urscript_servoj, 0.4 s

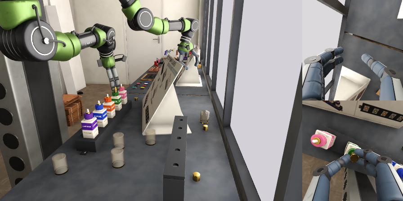R joints -81 -1 99 16 -67 136, 150 210 146, 19 -2 -98, 48 -87 11, 7, tips 0 -12 144, 12 12 146, -12 13 145. L joints 46 31 61 -10 -111 -39, 492 616 180, 34 -1 -94, -93 -17 -34, 40, tips 0 29 146, 12 -28 147, -12 -28 147. Torso joints 777. Base. Camera 484 -653 377, -18 93 -32, 98 18 -2
servoj([-1.4111, -0.0138, 1.7251, 0.2737, -1.1717, 2.3731]) # right
rq_move(240) # right
set_thumb([0.000, -0.012, 0.144]) # right
set_index([0.012, 0.012, 0.146]) # right
set_middle([-0.012, 0.013, 0.145]) # right
servoj([0.7947, 0.5447, 1.0716, -0.1695, -1.9326, -0.6853]) # left
rq_move(174) # left
set_thumb([0.000, 0.029, 0.146]) # left
set_index([0.012, -0.028, 0.147]) # left
set_middle([-0.012, -0.028, 0.147]) # left
set_torso([0.777])
set_base([0.000, 0.000, 0.0000])

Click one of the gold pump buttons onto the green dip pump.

servoj([-1.4106, -0.0119, 1.6902, 0.2786, -1.1387, 2.3625]) # right
rq_move(255) # right
set_thumb([0.000, 0.002, 0.138]) # right
set_index([0.012, -0.001, 0.140]) # right
set_middle([-0.012, 0.000, 0.140]) # right
servoj([0.7953, 0.5473, 1.0661, -0.1690, -1.9303, -0.6856]) # left
set_thumb([0.000, 0.029, 0.145]) # left
set_index([0.012, -0.029, 0.147]) # left
